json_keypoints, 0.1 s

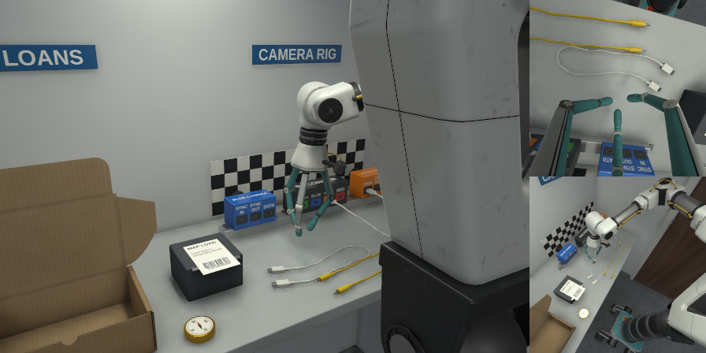R 525 -158 71, 4 6 -100, 25 97 7, 27, tips 0 -18 199, 24 14 200, -13 7 199. Base. Camera -178 280 481, 85 -41 -33, -43 -90 1
{"arm": {"points": [520.2, -165.7, 190.9, 518.7, -181.2, 69.6, 530.4, -135.7, 72.8], "thumb": [0.0, -17.7, 199.3], "index": [23.7, 13.8, 200.0], "middle": [-12.8, 7.4, 199.3]}, "base": [0.0, 0.0, 0.000]}

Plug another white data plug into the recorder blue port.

{"arm": {"points": [499.9, -124.0, 187.9, 499.6, -144.3, 67.4, 502.3, -97.4, 68.6], "thumb": [0.0, -18.3, 199.3], "index": [23.9, 13.7, 200.2], "middle": [-12.8, 7.5, 199.2]}}
